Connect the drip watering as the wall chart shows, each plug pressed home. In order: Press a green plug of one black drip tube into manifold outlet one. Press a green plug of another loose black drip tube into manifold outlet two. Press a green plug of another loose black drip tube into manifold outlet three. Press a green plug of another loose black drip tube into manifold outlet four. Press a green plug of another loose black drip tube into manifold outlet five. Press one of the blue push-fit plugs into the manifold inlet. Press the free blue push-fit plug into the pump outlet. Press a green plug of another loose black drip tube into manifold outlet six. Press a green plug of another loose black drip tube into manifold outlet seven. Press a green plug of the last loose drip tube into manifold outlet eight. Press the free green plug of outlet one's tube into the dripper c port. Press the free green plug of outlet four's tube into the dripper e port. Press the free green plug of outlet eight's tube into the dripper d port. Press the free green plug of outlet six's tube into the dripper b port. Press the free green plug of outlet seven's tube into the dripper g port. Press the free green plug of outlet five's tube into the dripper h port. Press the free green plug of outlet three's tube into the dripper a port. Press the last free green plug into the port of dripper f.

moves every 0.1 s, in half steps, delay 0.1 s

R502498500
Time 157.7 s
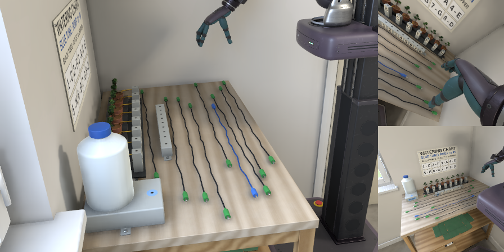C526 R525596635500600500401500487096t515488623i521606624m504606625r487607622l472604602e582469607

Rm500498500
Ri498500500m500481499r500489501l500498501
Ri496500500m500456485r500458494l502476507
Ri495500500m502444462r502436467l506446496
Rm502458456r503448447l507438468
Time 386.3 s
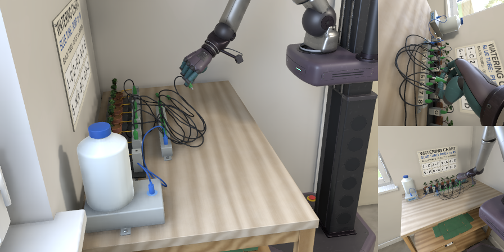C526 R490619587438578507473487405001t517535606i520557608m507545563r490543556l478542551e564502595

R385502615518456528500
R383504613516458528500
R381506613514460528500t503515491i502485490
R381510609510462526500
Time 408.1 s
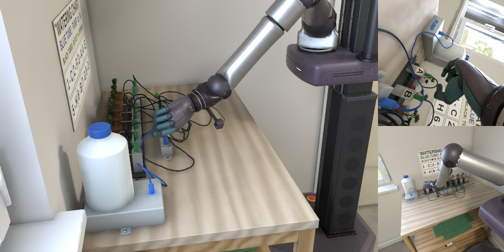C526 R472621506410539519478495403011t518528607i518566608m506543574r490540566l479539560e584535533

R519480570466568484500
R515486574466570488500
R511490572466566492500
R511492566468562496500e550536473
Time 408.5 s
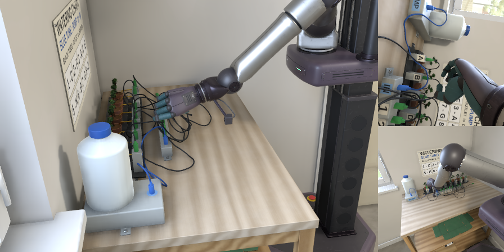C526 R476619520426552543440480422011t518528607i518566608m506543574r490540566l479539560e597538527

R507492566466560498500e512508494
R505496574466564500500e476480514
R503500582466568504500e456470522
R505504588468572504500e446472527
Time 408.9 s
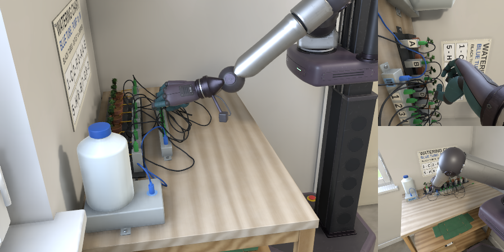C526 R477618532445562556417466455011t518528607i518566608m506543574r490540566l479539560e596537528

R503504588468572506500
R503504588468572508500
R499504590470572512500
R499506592472572512500
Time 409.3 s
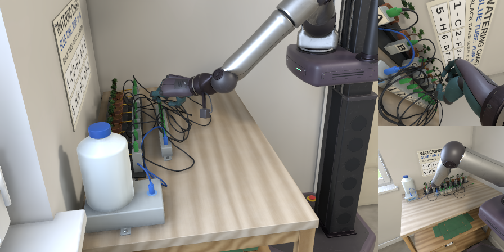C526 R478619548467571562410457502011t518528607i518566608m506543574r490540566l479539560e586534533

R497510594474570514500e438514521
R495510594474570514500e436518523
R493510594476572514500e432522527
R491512594474572512500
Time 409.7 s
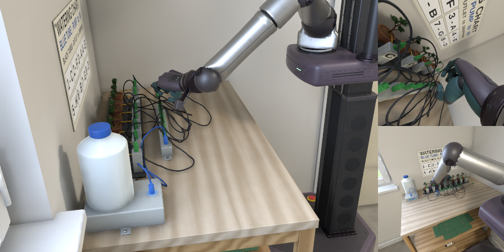C526 R478622564487579560424453546011t518528607i518566608m506543574r490540566l479539560e575536537

R491514594474572514500e413512553
R489514596474570514500e407504571
R489514594474570516500e401500589
R489516594474570518500e403498603
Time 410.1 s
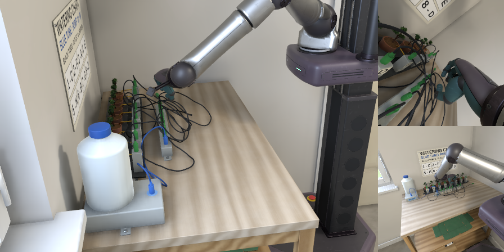C526 R477625580504588548456458580011t518528607i518566608m506543574r490540566l479539560e559537549

R487516592474570520500e407500611
R487516590476570522500e419506609
R487516588476568526500e427510609
R487518588478568528500e437512615
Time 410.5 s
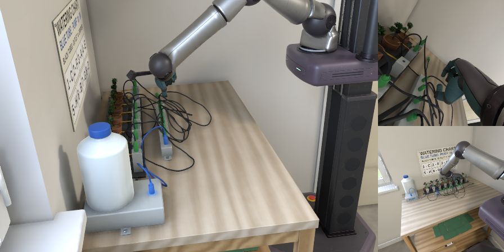C526 R475628595508595531500469595011t517528607i518566608m506543574r490540566l479539560e545538568

R485520588478568530500e445514617
R485522586480566532500e453516612
R483522584484566534500e463520604
R483522580486566536500e469522598
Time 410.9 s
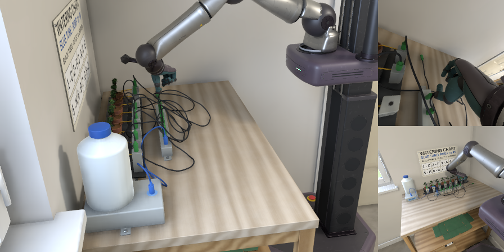C526 R471632609499598518543484589011t517529607i518566608m506543574r490540566l479539560e536540588

R483524582490566538500e473526596
R481526580492566538500e481528590
R481526580496566538500e483534584
R479528578500566538500e487540572
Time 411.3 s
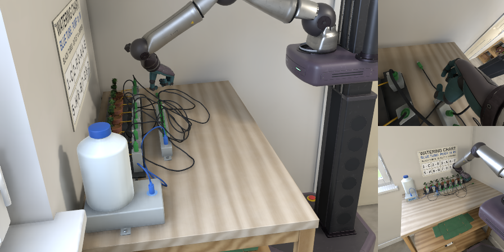C526 R467637623483597517577502564011t517529607i518566608m506543574r490540566l479539560e533544604

R477528574504564536500e489548566
R477528568506558534500
R479526560506544526500
R483524550504528516500
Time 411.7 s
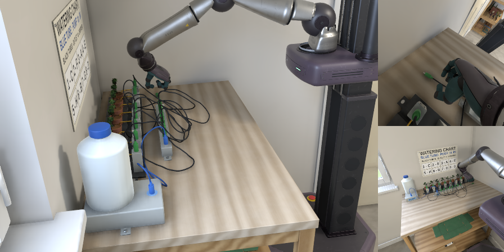C526 R462642636472592529593518534011t517529607i518566608m506543574r490540566l479539560e531552614

R488518536502514508500
hold
hold
hold
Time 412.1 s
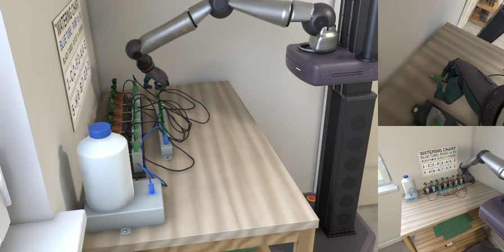C526 R461644641471590531594520528011t517529607i518566608m506543574r490540566l479539560e530556616

R502498500
hold
R502502502
R508514510500502500500
R512526518500504500500
R514538520500506500500
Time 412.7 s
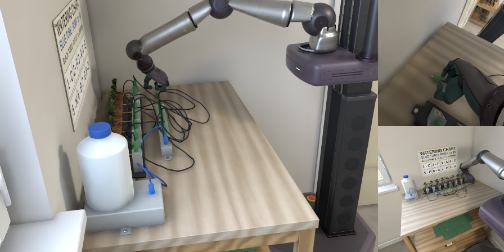C526 R461646642471590532594520527011t517529607i518566608m506543574r490540566l479539560e530557616

R512542516t500504500i500495500
R508538510
R506530504i500495500
R504520502t500502500i501495500
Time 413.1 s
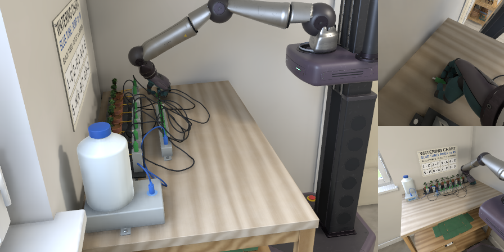C526 R463654644472591532595520525005t518532607i518562608m506543574r490540566l479539560e529562618

R502512500t500502500i501495500
Rt500502500i501495500
Rt500499500i500498500
Rt501509495i501491495m500500498r500500499l500500499
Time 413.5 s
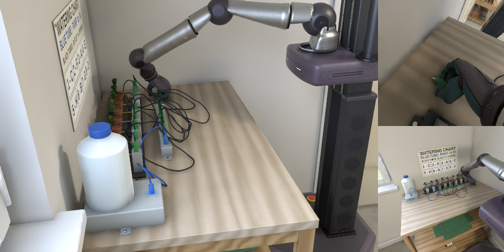C526 R463654644472590532595520525003t518533607i519558608m506543574r490540566l479539560e529563617

Rt502519488i503483488m500500497r500500497l501500497
Rt503525483i505478483m500500497
Rm500500497r500500497l501501497
Rt503525483i505476482m500500497r500500497l501500497
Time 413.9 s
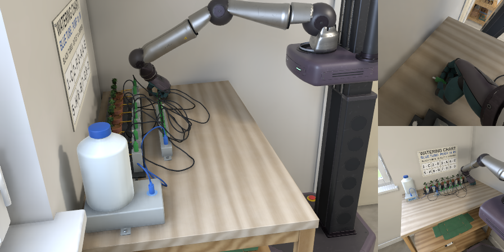C526 R463654644472590532595520525000t518535606i519558607m506543571r490540563l479539557e529563617

Rm500500497
Rm500500497r500500497l500500498
R500502500t503523484i505477483m500500497r500501497l500500498
R500486498t503521486i505479485m500500497l500500498
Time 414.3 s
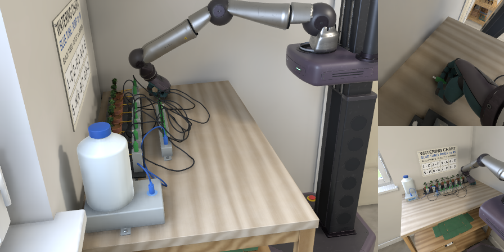C526 R463654644472591532595520525000t518535606i519558608m506543567r490540559l479539554e529563617

R500466492500498502500t502519487i504480486m500500497r500501497l500501498
R500442482500486500500t502518488i504481486
R502430474502470498500t501514492i503485490m500501498r500501498l500501499
R502434468510454492500t500509495i502488493m500501497r500501498l500501498
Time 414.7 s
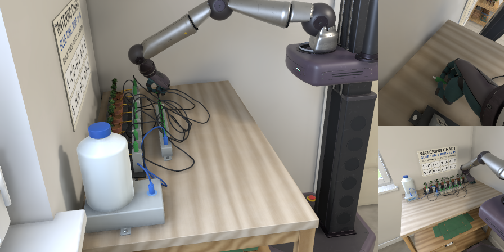C526 R462647642470591530593520532000t518535606i519558608m506544564r490541557l479540552e530554617

R502448468522444490500t500506497i501491495l500501499
R502460472534440488500m500501499r499501499e509452434
R502468476544442490500l500501500
R502472478552446491500
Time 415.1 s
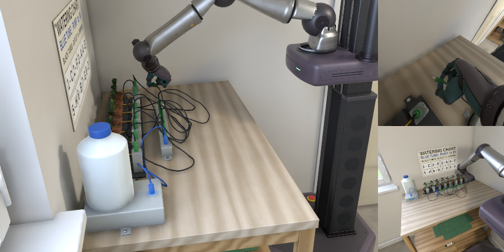C526 R462639637465587534576505565002t518534606i518557608m506545562r490542555l478541550e533544607

R502476480554448493500r500501500
R502478480552446491500t501508496
R502476480548442490500t501507496i502492495
R502476478542440486500
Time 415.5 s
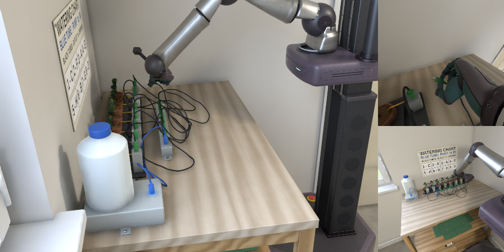C526 R462634634456576547550477583002t518534606i518557608m506545562r490543555l478542550e535541594

R502478478538438484500
R502478478536438482500t500507497
R502480478536436482500
R502478476534436482500
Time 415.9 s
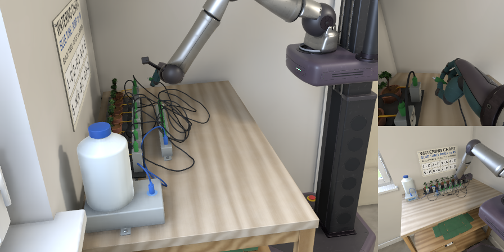C526 R461630629446571545513454588002t518534606i519557608m506545562r490543555l478542550e538536585

R500480474534434482500
R500478474532434482500
R498480474532434484500
R498480474532434484500
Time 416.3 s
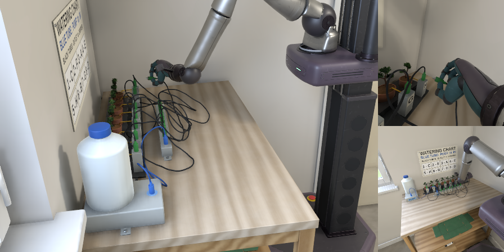C526 R460626624438570536473438574002t518534606i519557608m506545562r490543555l478542550e543531579

R498482472532432486500
R498482470532432488500
R496482468532432488500t500509496i501490494
R496484466532432490500t501510495i502489493
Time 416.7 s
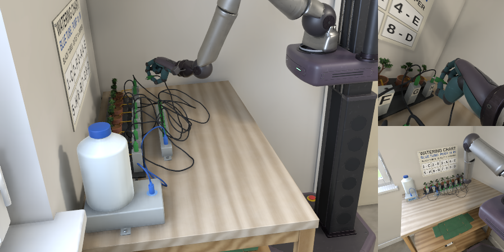C526 R459623618432570523443430543002t518534606i519557608m506545562r490543555l478542550e545529578

R496486466534432492500t501512494i502487492
R496488466534432494500t501514493i502486491
R494488468536432496500t501516491i499485489
R492488468538434500500t502517490i500484489e488512512
